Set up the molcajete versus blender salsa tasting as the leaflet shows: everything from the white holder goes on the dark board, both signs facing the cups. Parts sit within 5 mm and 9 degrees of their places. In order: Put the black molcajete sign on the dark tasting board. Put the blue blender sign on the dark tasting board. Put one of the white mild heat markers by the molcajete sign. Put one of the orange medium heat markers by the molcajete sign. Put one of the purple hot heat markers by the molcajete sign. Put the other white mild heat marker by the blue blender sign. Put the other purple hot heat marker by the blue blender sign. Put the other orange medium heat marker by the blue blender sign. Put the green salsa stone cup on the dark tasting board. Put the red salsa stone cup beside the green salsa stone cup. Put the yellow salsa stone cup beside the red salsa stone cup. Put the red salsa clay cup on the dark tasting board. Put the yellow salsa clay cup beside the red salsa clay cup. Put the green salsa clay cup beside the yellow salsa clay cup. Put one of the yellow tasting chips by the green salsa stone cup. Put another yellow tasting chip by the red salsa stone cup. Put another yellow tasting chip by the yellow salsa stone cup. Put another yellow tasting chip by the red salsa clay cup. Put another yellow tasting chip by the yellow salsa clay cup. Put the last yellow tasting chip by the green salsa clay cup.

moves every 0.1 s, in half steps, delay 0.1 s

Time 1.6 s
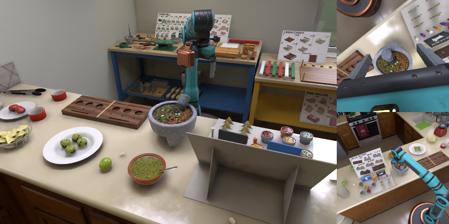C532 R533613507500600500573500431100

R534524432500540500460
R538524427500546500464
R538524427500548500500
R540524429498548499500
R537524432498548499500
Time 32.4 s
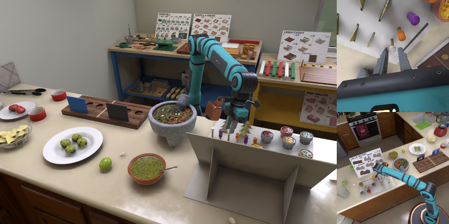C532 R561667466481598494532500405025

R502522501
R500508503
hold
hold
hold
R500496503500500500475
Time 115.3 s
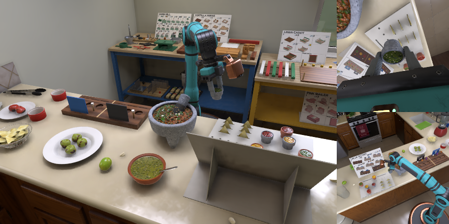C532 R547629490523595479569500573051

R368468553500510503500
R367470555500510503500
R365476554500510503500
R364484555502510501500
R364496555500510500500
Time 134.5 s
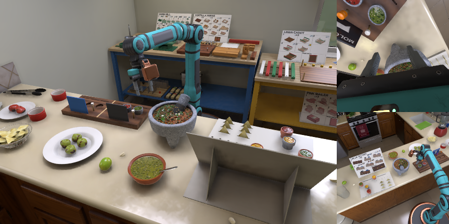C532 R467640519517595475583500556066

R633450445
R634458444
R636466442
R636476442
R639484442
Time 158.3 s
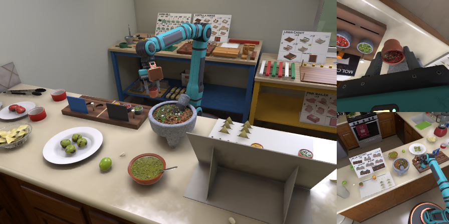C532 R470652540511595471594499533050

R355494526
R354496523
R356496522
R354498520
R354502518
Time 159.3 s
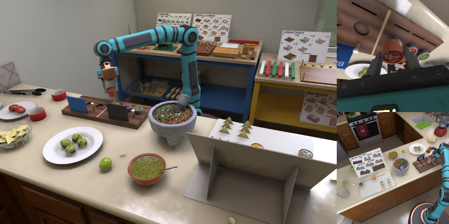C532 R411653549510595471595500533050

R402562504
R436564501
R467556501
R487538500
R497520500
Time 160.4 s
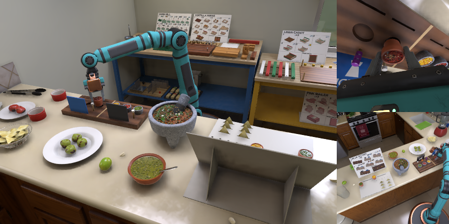C532 R391668550510595471595500533050

R504498498
hold
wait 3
R504500501
R504504501
R504508501
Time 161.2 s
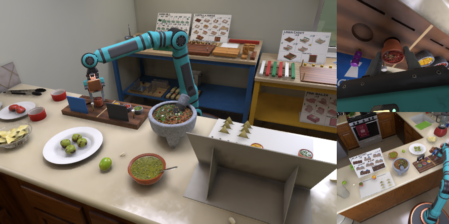C532 R392668549510595471595500533050

R503510500
R503510500
R503510500
R503510500
R503510500
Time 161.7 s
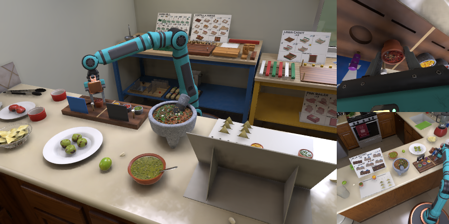C532 R392671549510595471595500533050

R503508500
hold
hold
hold
R503496500500500500515
hold
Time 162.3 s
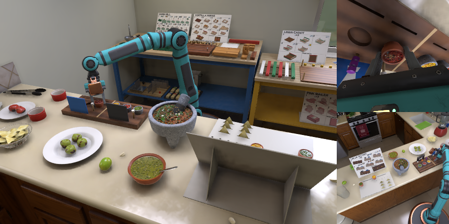C532 R392673549510595471595500533050

hold
hold
R502496501
R502486501
R503470500
R508444496
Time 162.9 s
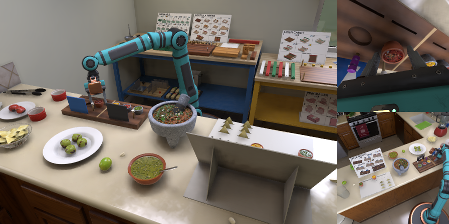C532 R392672549510595471595500533065

R516420490
R540408471
R567410449
R591424430
R604438418
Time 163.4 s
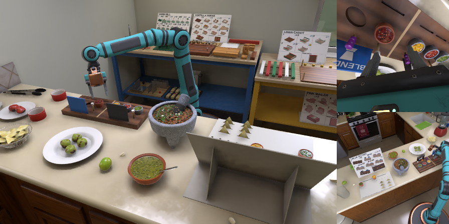C532 R398656544510595471595500533065

R612452414
R616458412
R621466414
R621472414
R623476413
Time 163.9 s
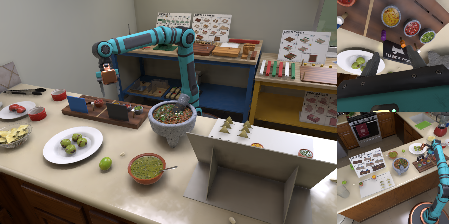C532 R421647526510595472595500532065

R625480415
R625482415
R625484417
R625484420
R627486422
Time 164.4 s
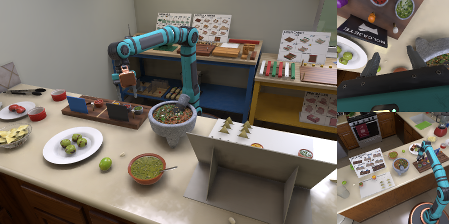C532 R446644509509595472595500532065

R628486423
R628488423
R628488423
R630490424
R632490425
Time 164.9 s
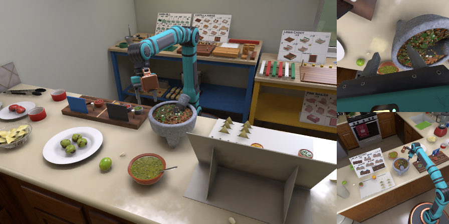C532 R472641493509595472595500532065

R632492428
R632496428
R633498430
R633500430
R634502432
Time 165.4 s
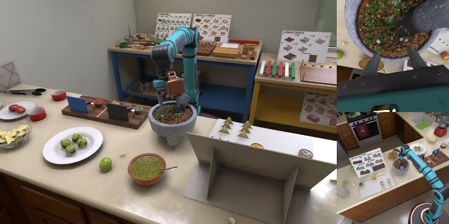C532 R499641478509595472595500532065

R634502435
R635504436
R635506436
R637508438
R637512441
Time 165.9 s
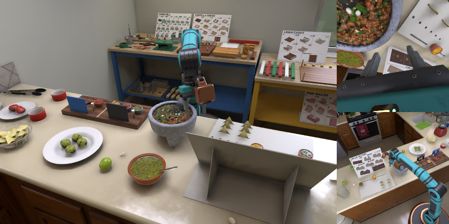C532 R526642464509595471595500532065

R636514442
R636518445
R636522445
R636528448
R635532449
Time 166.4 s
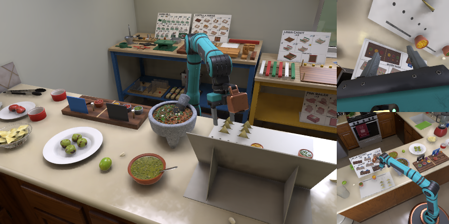C532 R554646452509595472595500532065

R634540451
R628550454
R610560463
R587566472
R555562484
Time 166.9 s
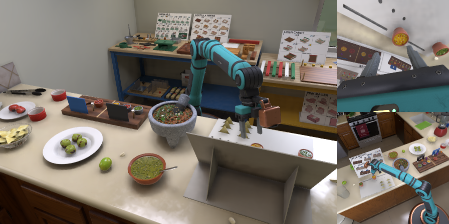C532 R579656442509595471595500532065

R531552492
R511532499
hold
hold
hold
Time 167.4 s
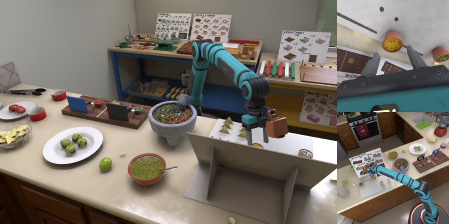C532 R585665440510595471595500533065

hold
R500496503
hold
R499496504
R498494506
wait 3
R502510504
R503524505
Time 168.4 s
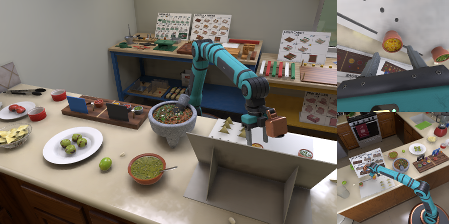C532 R585664440510595471595500533065

R503538505
R502544504
R500538503
R500528503
hold
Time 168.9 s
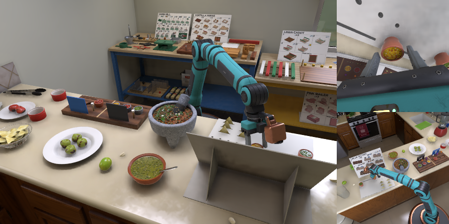C532 R585672440510595471595500533065

hold
R500498503
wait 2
R500498503500500500460
R500496503500500500460
R499496502500500500460
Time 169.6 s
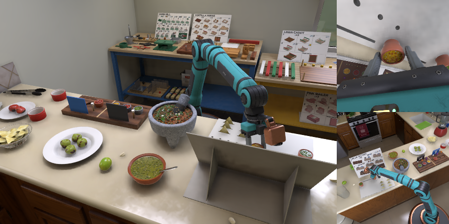C532 R585674441510595471595500533050

R499496502500500500490
R499490502500500500490
R500476503500500500490
R495452506
R487426510
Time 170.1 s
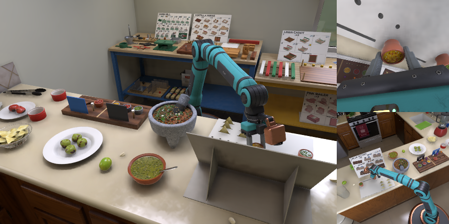C532 R585672440510595472595500533050

R463406519
R434400525
R406406536
R388416542
R379426550
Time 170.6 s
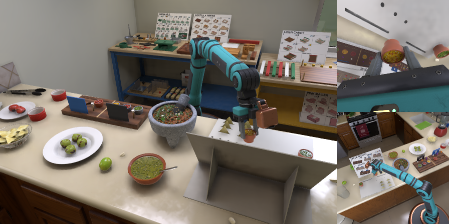C532 R574655444510595472594499533050

R375434551
R372442554
R371446556
R370452557
R369456559
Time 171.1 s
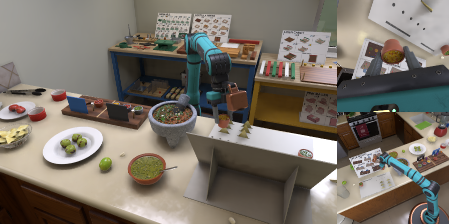C532 R548643455510595471595499533050

R367462561
R367468561
R366472562
R366480565
R366484568
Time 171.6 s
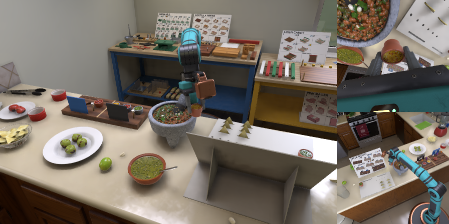C532 R521636466511595471595499533050

R366490568
R368494569
R368498569
R367502570
R368504572
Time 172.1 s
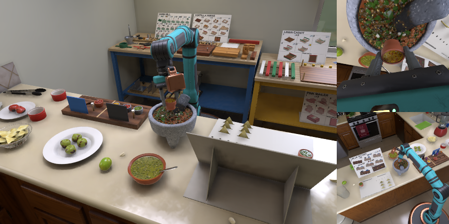C532 R494635480511595471594499533050

R370504573
R370506573
R370506576
R370508576
R372508577
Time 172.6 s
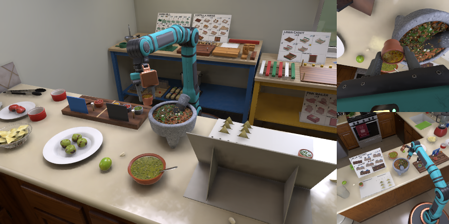C532 R467637494511595471594499533050

R372508577
R373508578
R375510580
R376512581
R376514581
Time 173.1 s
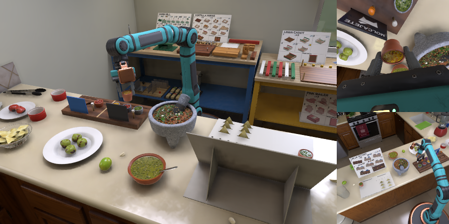C532 R441639510511595471594499533050

R376514581
R376516581
R378518582
R378522585
R381526585
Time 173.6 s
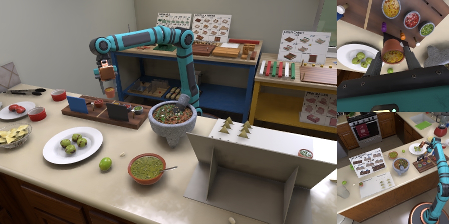C532 R416642526511595471595499533050

R382528586
R383532585
R385540586
R389548584
R393558583
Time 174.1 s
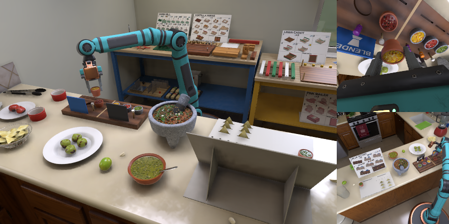C532 R392649543510595471594500533050

R408568571
R428576554
R453574536
R476562519
R494544508
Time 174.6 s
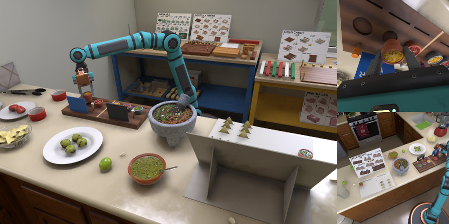C532 R375664556510595471595499533050

R500522503
hold
hold
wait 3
R504496498
R505496497
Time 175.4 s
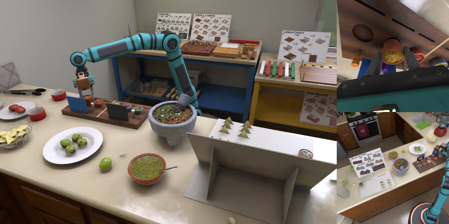C532 R375668556510595472595500533050

hold
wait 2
R503498500
R503502500
R503506500
R503508500
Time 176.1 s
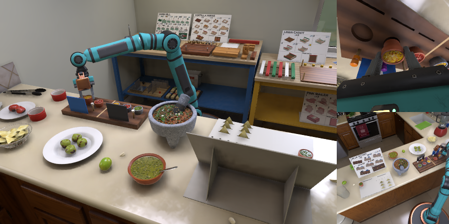C532 R375668556510595472595500533050

R503510500
R503510500
R503510500
R503510500
R503510500
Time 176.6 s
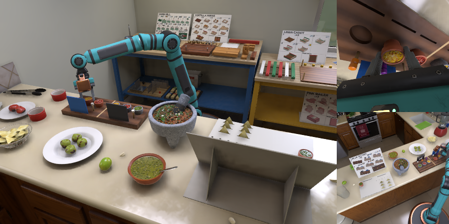C532 R375671556510595472595500533050

R503508500
hold
hold
hold
R503498500500500500515
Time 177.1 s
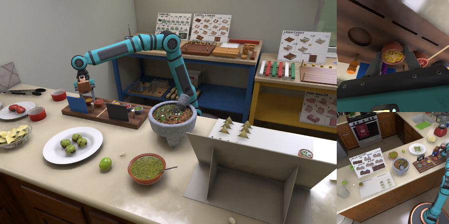C532 R375673556510595471595500533050

hold
R503496500
hold
R504490501
R504478501
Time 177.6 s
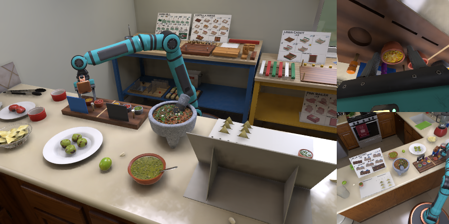C532 R375673556510595471595500533065

R506456500
R510430495
R527416484
R554410464
R582420446
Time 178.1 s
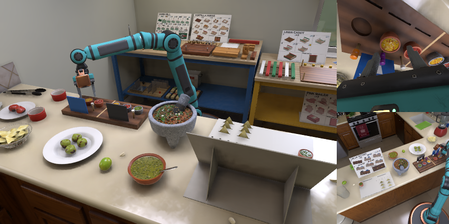C532 R377662554510595471595500533065

R602432432
R615448427
R619460425
R622468425
R622474425
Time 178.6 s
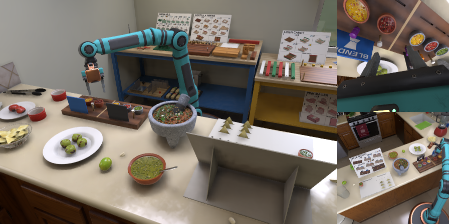C532 R398650540510595472595500532065

R624478425
R624482425
R624482425
R626484426
R626484426
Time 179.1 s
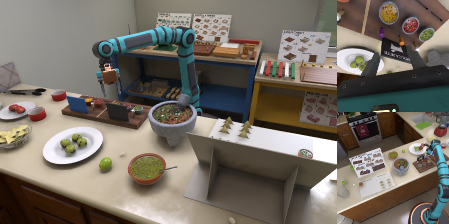C532 R423646525510596472595500532065

R627486427
R627486427
R626484429
R628482430
R628482430
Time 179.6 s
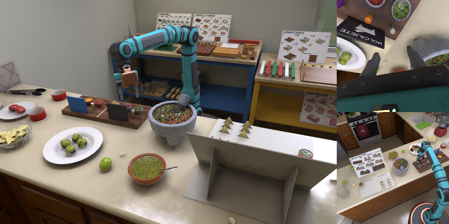C532 R448644510509596472595500532065

R628482430
R626480432
R628480433
R629482434
R629484434
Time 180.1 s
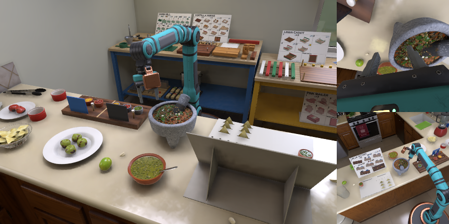C532 R474640495509596472595500532065

R629488434
R629490434
R630494437
R631498438
R631502438
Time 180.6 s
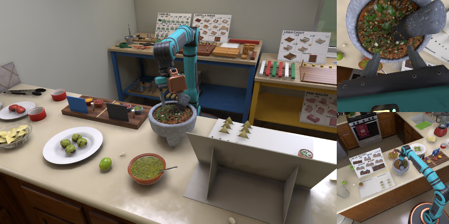C532 R500639482509596472595500532065

R631504438
R631508438498500499500
R631510441
R633510442
R632512444
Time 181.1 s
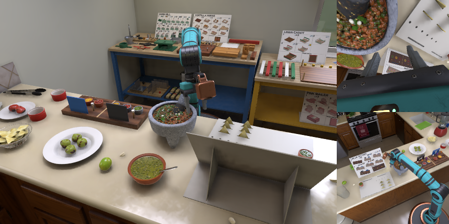C532 R527640469509595472595500532065

R632514444
R632512444
R633512445
R633508445
R633508448
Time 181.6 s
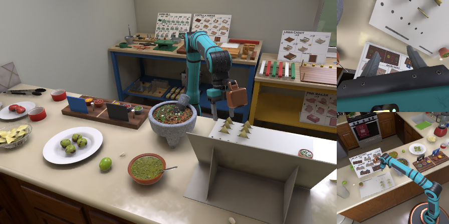C532 R554643457509595472595500532065

R633508448
R633508448
R635508449
R635508449
R635510452
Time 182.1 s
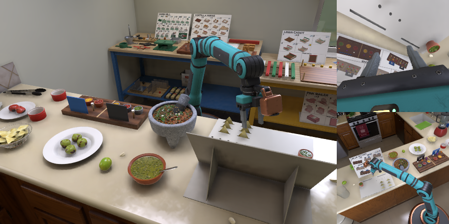C532 R582646446509595471595500532065

R635512452
R634518454
R634522454
R633530455
R630540458
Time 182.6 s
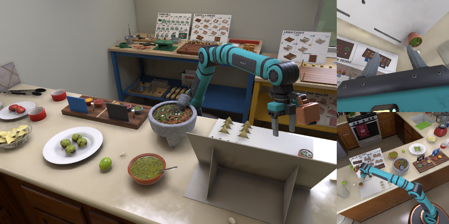C532 R609649435510595471595500532065

R616550462
R596560471
R567558480
R537550490
R517536499
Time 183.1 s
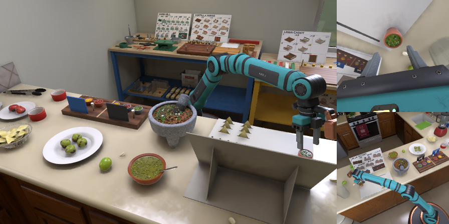C532 R630661428510595471595500532065

R506520502
hold
hold
hold
hold
hold
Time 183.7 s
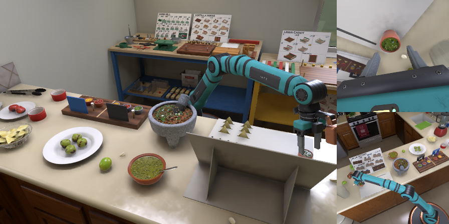C532 R631665428510595471595500532065

hold
R499496504
R498496506
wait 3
R496504505
R494514508
R494528508
